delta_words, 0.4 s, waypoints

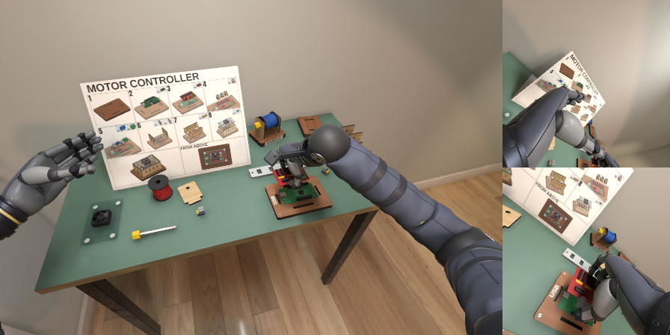R 97 480 436, 0 100 0, -28 0 96, 30, tips 16 16 108, 16 77 107, 6 45 63, -10 42 56, -22 42 51. L -298 297 330, 89 -13 44, 43 -11 -90, 96, tips 15 12 123, 21 -106 124, 4 -106 125, -13 -107 122, -28 -104 102. Base. Head -14 46. Camera 559, 0 71 70, 100 0 0

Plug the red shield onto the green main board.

R right 35 down 35 near 9 cw 1 close 16t501514496i502488496m500500500r500500500l501499500 L right 0 B500500500
